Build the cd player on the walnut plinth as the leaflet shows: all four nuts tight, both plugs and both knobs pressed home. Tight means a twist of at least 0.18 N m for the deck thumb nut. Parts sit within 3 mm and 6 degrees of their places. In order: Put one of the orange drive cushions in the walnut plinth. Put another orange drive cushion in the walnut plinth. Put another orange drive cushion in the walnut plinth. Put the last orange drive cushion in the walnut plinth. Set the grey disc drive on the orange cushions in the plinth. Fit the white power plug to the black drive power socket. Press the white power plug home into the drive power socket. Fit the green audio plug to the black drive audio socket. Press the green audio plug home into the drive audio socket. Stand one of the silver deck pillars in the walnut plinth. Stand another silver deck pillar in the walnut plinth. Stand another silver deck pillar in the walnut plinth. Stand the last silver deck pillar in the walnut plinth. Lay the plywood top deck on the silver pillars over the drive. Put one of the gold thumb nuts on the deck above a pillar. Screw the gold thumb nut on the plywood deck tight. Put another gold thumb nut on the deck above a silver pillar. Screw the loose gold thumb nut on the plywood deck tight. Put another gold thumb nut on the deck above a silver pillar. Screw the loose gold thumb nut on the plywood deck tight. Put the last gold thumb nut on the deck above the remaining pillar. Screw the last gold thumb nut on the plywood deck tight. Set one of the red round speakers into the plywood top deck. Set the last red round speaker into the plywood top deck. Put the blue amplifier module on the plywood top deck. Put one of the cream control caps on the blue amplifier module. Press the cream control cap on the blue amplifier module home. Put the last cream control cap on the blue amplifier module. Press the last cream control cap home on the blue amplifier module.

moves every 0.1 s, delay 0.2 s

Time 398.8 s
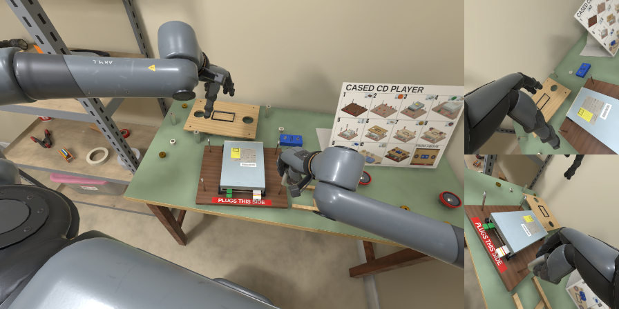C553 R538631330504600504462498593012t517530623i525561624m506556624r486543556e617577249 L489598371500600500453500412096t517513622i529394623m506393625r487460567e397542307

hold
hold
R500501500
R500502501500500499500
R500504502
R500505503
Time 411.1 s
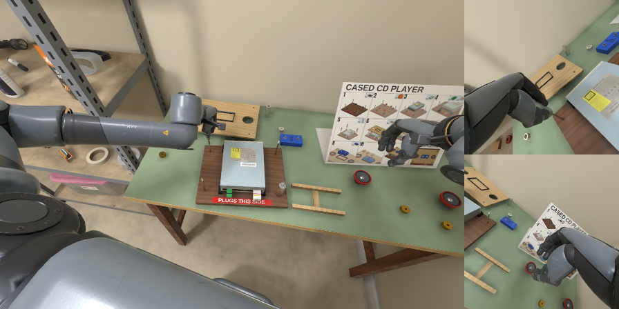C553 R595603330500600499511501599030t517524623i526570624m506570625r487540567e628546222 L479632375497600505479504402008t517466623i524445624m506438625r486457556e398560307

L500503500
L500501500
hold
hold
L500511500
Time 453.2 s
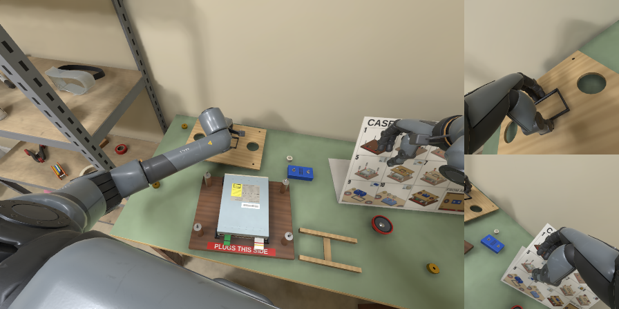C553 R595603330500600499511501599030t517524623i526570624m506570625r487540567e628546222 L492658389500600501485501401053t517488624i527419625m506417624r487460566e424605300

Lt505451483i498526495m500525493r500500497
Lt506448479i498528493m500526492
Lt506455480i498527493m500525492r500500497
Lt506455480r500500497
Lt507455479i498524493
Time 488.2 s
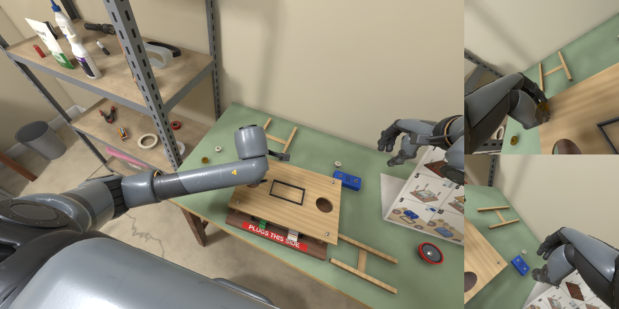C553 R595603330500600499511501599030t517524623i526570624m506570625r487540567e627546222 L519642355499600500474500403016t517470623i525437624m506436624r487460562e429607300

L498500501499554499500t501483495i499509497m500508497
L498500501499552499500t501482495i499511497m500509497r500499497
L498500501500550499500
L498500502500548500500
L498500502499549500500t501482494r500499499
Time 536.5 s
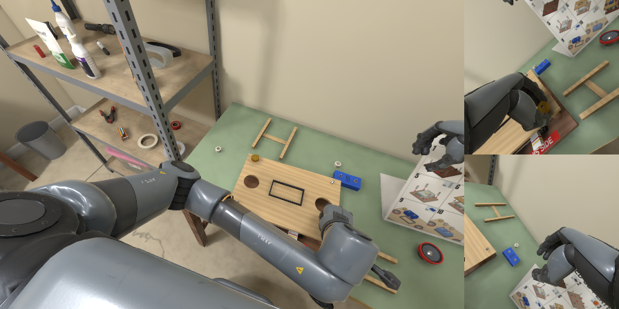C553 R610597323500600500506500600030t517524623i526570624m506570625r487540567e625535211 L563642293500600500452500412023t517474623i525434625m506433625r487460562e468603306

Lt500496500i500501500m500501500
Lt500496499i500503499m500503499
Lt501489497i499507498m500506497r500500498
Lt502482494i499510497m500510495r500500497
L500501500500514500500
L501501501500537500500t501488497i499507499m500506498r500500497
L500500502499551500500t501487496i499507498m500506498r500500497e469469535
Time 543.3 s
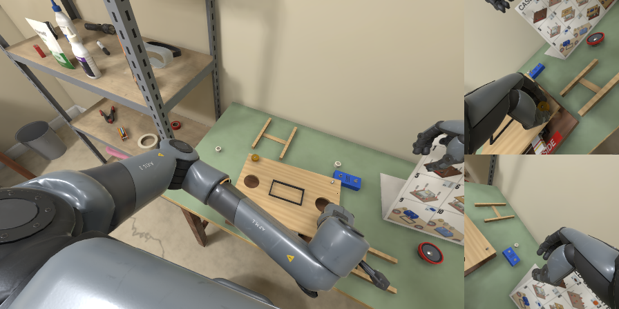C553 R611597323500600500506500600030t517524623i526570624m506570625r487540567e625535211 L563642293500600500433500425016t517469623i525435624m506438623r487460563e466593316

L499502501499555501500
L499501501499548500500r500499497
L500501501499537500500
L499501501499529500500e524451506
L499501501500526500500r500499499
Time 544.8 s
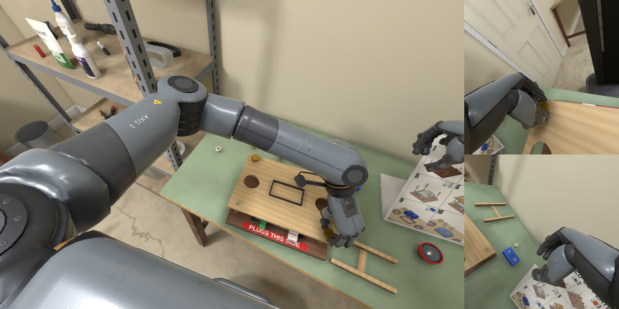C553 R611597323500600500506500600030t517524623i526570624m506570625r487540567e625535211 L564642294500600500472500596015t517468623i525434624m506438624r487458557e477566326

L499500500501552500500t501484495i499511497r500499500
L499499500501534501500
L499500500501513501500t500487496i499510497m500507498
Lt500488497i499508498m500505499
L499500501500500500500t500489497
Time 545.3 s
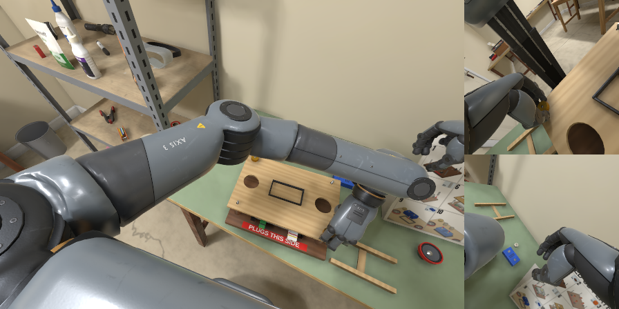C553 R610598323500600500506500600030t517524623i526570624m506570625r487540567e624535211 L564642294500600500558500582016t517469623i525435624m506438624r486457557e498568312

Lt501488497m500505498
Lt502486496i499508498m500507498
L499500501t502488497i499507498m500506498
L498499500t500495499i500503499m500502499
Lt500501500i500499500m500499500
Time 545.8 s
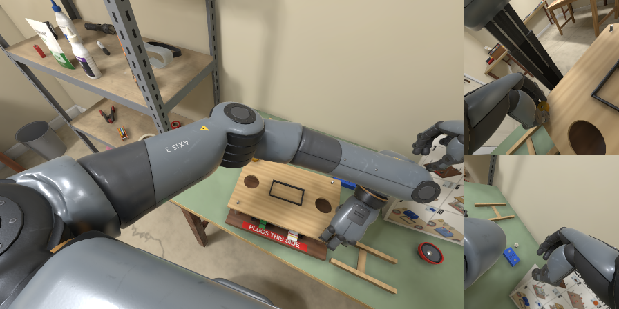C553 R611597323500600500506500600030t517524623i526570624m506570625r487540567e625535211 L564642294500600500560500580016t516469623i525435624m506438624r486457557e499568311

Lt500501500m500498500
L498499500500498500500t500502500i500498500m500498500
L498497500500480500500t500502500i500497500m500498500e485496514
L499496501500458500500t500503500i500496500m500496500
L499497501500447500500i500499500e456498531
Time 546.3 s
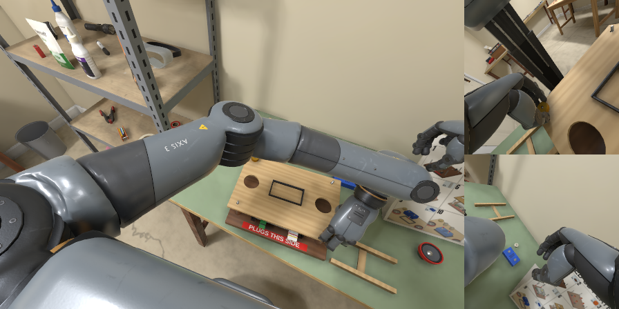C553 R611598323500600500506500600030t517524623i526570624m506570625r487540567e625535211 L564642293500600500559500581021t515472623i525434624m506436625r486457557e499567312

L498499501500445499500t501502500m500496500r500501502
L499500500500445499500i500501500r500501505e453493525
L500500499500446500500t501501500i500499500r500502506
L500499499500454500500e471474515
L500499499500464499500e486470509
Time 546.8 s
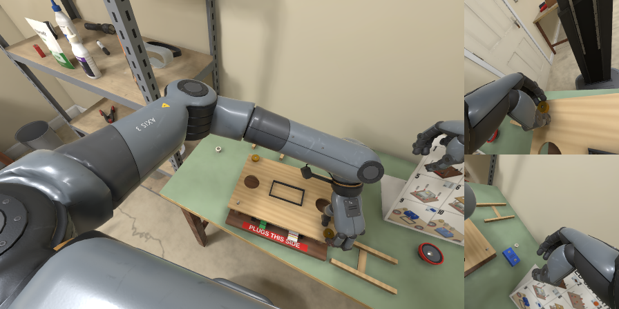C553 R611598323500600500506500600030t517524623i526570624m506570625r487540567e625535210 L563641294500600501473499596027t516475623i526431625m506431625r487458558e478565325

L501500500500469499500r500501502
L500500499500470499500r500500503e489487504
L498500498499471499500
R499499500 L499500498499471499500r500500501
L500500500500470499500r500500501
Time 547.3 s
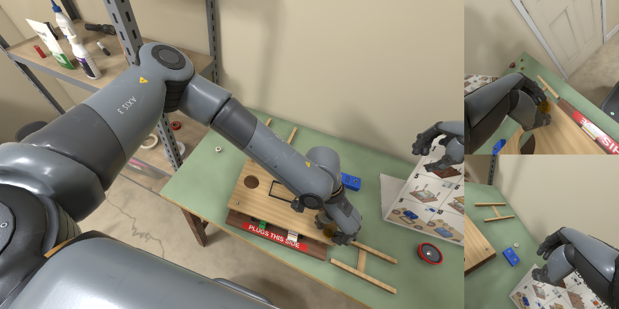C553 R611598323500600500506500600030t517524623i526570624m506570625r487540567e625535211 L563641294499600501417498556028t516475623i526430625m506431625r487460564e468553330

L500500500500464499500
L501499500501454499500
L501499499501447500500r500500501
L501500499501445500500e513546476
L502501499501445500500
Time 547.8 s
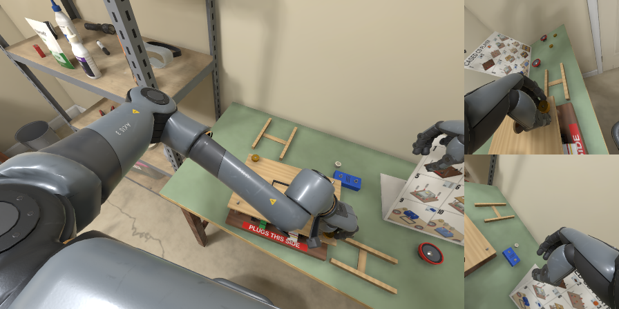C553 R611597323500600500506500600030t517524623i526570624m506570625r487540567e625535210 L563641293499600500400499494028t516475623i526430625m506431625r487459566e457576327

L502503500501445500500e533535468
L500503499501457500500
L500501499501479500500
hold
hold
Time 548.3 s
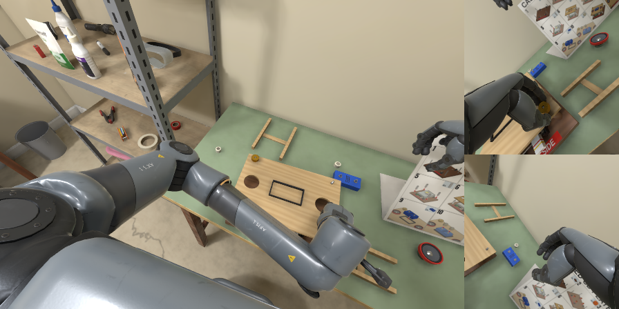C553 R610598323500600500506500600030t517524623i526570624m506570625r487540567e625535211 L563642293501600499448500415028t516475623i526430625m506430625r487459567e468597313

hold
hold
hold
L501501499
hold
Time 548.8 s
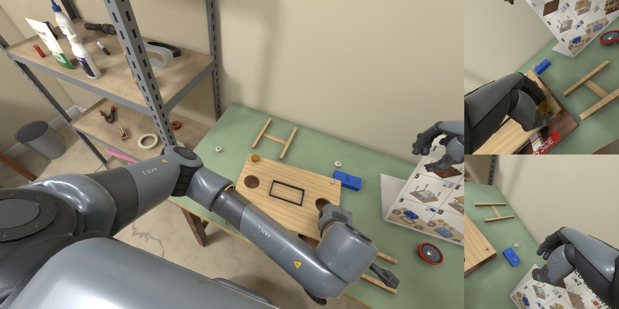C553 R611598323500600500506500600030t517524623i526570624m506570625r487540567e625535210 L563642293500600500452500412028t516475623i526430625m506431625r487459567e470597311

hold
hold
Lt500495500i500504500m500505500
hold
Li500504500m500505500
Lt500496500i500505500m500505500
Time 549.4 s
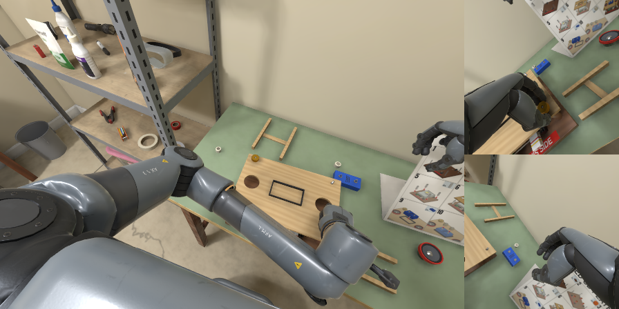C553 R611598323500600500506500600030t517524623i526570624m506570625r487540567e625535210 L564643293500600500452500412027t516475623i526431625m506431625r487459567e470597311

Lt500501500
Lt501497499i500501499m500501499
Lt501489497i500504498m500504498r500500498
Lt502481494i499507497m500506496r500500497
L500500500500512500500t502481494i499509498m500507497
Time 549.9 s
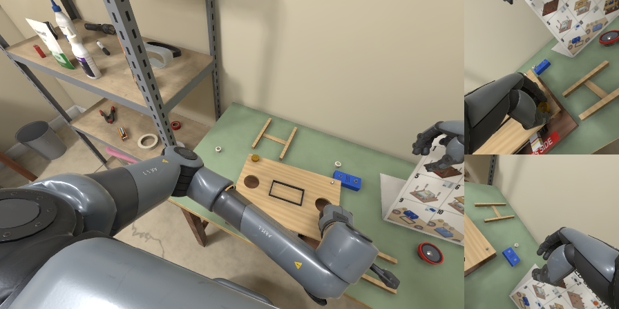C553 R611598323500600500506500600030t517524623i526570624m506570625r487540567e625535210 L564643293500600500452500412019t517472623i525435625m506437624r487459567e470597311

L500500501500534500500m500508497r500500497e480479524
L500500501500549500500r500500497
L500501501500555500500e473462529
L500501501499556500500r500500497
L500502500499556501500
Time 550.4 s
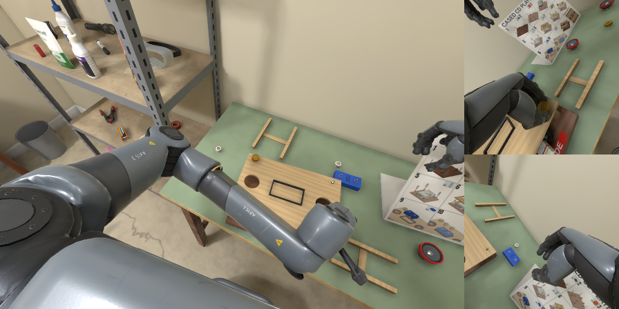C553 R611597323500600500506500600030t517524623i526570624m506570625r487540567e625535210 L564642293500600500414500448016t517470623i525435624m506439624r487459562e463590319

L500501500499549500500e509445519
L499501500499537500500i499509497m500506497r500499497
L499501500499529500500
L499501500500526501500
L500501501501526501500e527465497
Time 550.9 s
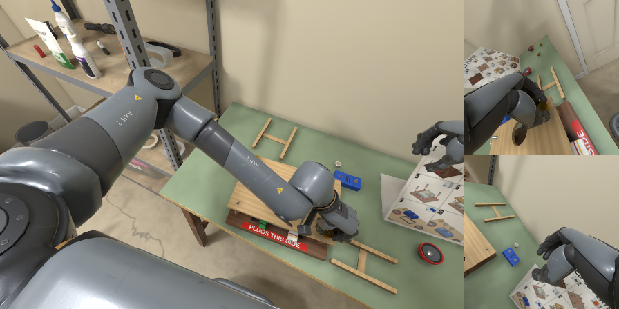C553 R611598323500600500506500600030t517524623i526570624m506570625r487540567e625535210 L563642293500600500405500531016t517469623i525435624m506438624r487459558e461564330

L500501501500525500500r500499499e514493497
L499501500500525500500e502521498
L499501500500526501500
L499501500500529501500
L500501500500538501500
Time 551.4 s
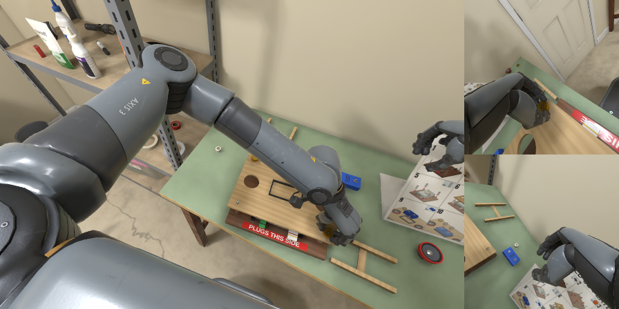C553 R611597323500600500506500600030t517524623i526570624m506570625r487540567e625535211 L564642294501600501430500571016t517469623i525435624m506438624r486457556e470554330

L500501500500549500500
L499500500499554500500
L499500500500555500500e546506474
L500500499500555500500t500483495
L499500499500551500500
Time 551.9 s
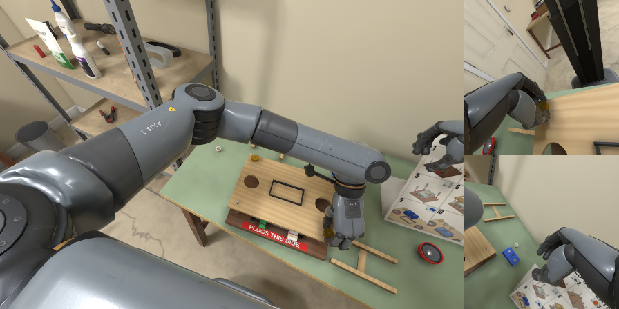C553 R611597323500600500506500600030t517524623i526570624m506570625r487540567e625535210 L564642294500600500504500600016t517469623i525434624m506438624r486457556e483567323

L499500500500532500500
L499500500501512500500
hold
hold
L499499500t500487496i499507498m500505498
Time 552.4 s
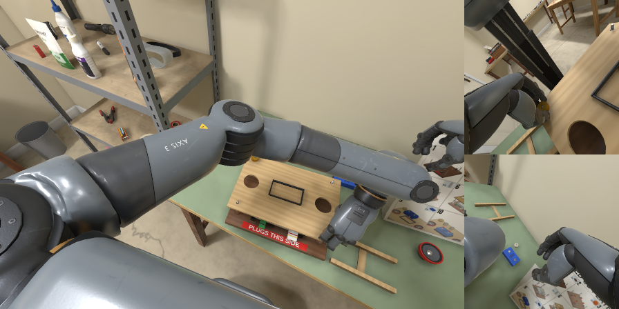C553 R610597323500600500506500600030t517524623i526570624m506570625r487540567e625535211 L564642294500600500559500580016t517469623i525435624m506438624r486457556e499567312

Lt500496499i500502500m500502500e500496501
Lt501500500i500499500m500499500
L499498501500497500500t500501500i500499500m500499500
L498497501500478500500t500502500i500498500m500498500
L499497501500457500500t500502500i500497500m500498500e466499527
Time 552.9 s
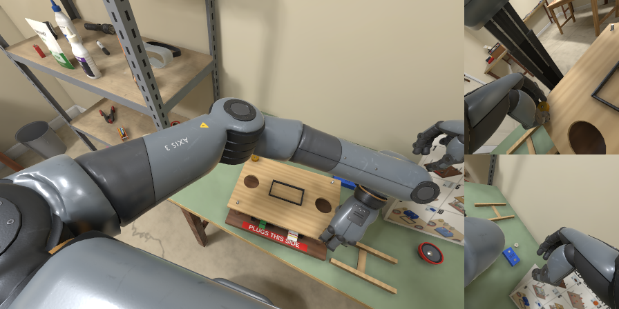C553 R610597323500600500506500600030t517524623i526570624m506570625r487540567e625535210 L564642293500600500559500581019t516471623i525434625m506437624r486457556e499566312

L498498501500447500500t501502500m500497500
L498499501500444500500t501502500i500499500e452495529
L499499500500444500500i500501500m500499499
L500499500500447499500e460482520
L500500499500457499500e473473514
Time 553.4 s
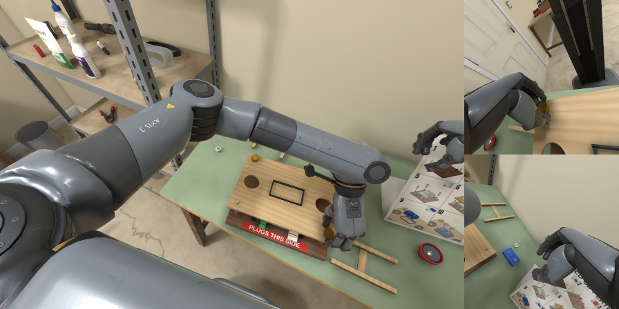C553 R611597323500600500506500600030t517524623i526570624m506570625r487540567e625535210 L564641294499600501480499598025t517474623i526431624m506433624r486457556e483565323

L500499499499467499500e488468508
L500500500500472499500
Re500500501 L500500501500473499500e494481503
L499500499500473499500
L498500498499474500500e477530503
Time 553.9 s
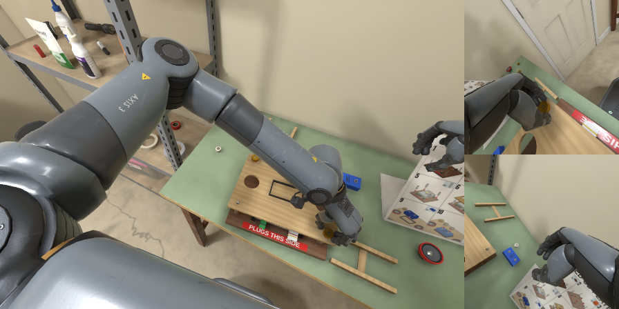C553 R611597323500600500506500600030t517524623i526570624m506570625r487540567e625535210 L564641294499600501422499562025t517474623i525432625m506433624r486457556e471551330

L499499498499474499500m500499501r500501502
L500500501500472499500t500501500i500499500m500498501r500501505
L501500500501463500500r500500506
L501500499501452500500r500501505
L501499499501446499500t500501500r500501505e503551479
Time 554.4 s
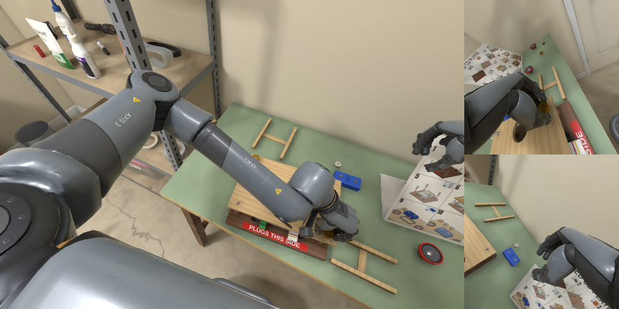C553 R611598323500600500506500600030t517524623i526570624m506570625r487540567e625535210 L563642293499600500401499515026t517475623i525432625m506432624r487458559e461565330

L501500500501445499500
L502502499501445500500r500501503
L502503499501447500500e534533468
L501502498501464500500
L500501499501485501500
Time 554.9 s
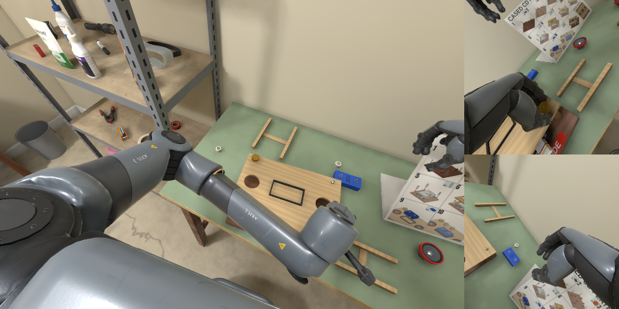C553 R611597323500600500506500600030t517524623i526570624m506570625r487540567e625535210 L564642293500600499434500425028t517476623i526431625m506431625r487460566e464591318

hold
hold
hold
hold
Lt500496500i500504500m500504500
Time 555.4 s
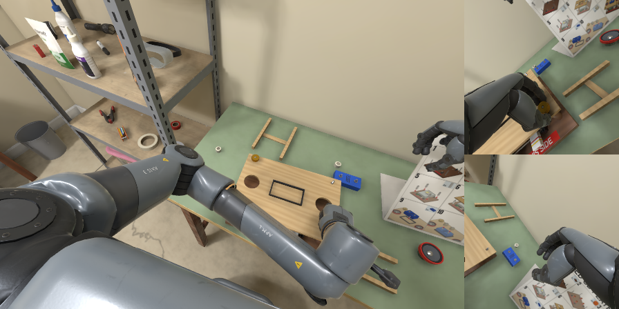C553 R611597323500600500506500600030t517524623i526570624m506570625r487540567e625535210 L564642293500600500452500412028t517476623i526431625m506431625r487460566e470597312

Lm500505500
Lt500496500i500505500m500505500
Lt500496500i500505500m500505500
Lt500499500i500501500m500501500
Lt501492498i500504499m500503499r500500499
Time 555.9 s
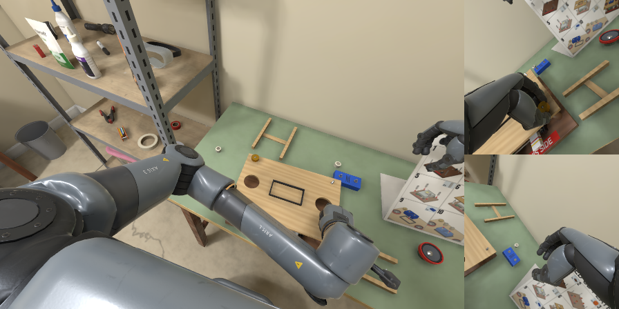C553 R611597323500600500506500600030t517524623i526570624m506570625r487540567e625535210 L564642293500600500452500412021t517473623i525435625m506436625r487460566e470596312

Lt501485496i499507498m500506497r500500497
Lt502482494i499509497m500508496
L500500500500509500500t502485495m500506497r500500497
L500501501500530500500t502488497i499508498m500506498r500500497
L500501501499547500500e471470529
L499501501499554500500t501485496i499508498r500500497
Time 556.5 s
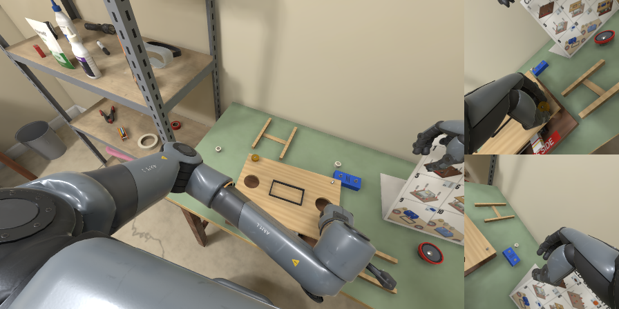C553 R611597323500600500506500600030t517524623i526570624m506570625r487540567e625535211 L564642293500600500443500418016t517470623i525436624m506438624r487460563e469596313

L499501501499555500500t501483495i499509497m500506498r500500497e479457527
L499502500499555500500t501482494i499511497m500507497
L499502500500550500500r500499498
L499502501500539500500
L499502500499529501500r500499499e523451507
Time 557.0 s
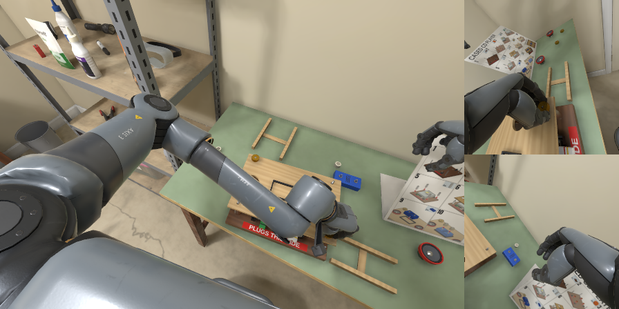C553 R611597323500600500506500600030t517524623i526570624m506570625r487540567e625535210 L564642293500600500400500503016t517470623i525435625m506439624r487460559e458576327

L499502500499525501500
Re500500499 L499502501500524501500r500499499e530456497
L499502501501524501500e521478496
L499502501501524501500e509510497
L499502500500525501500e500530498
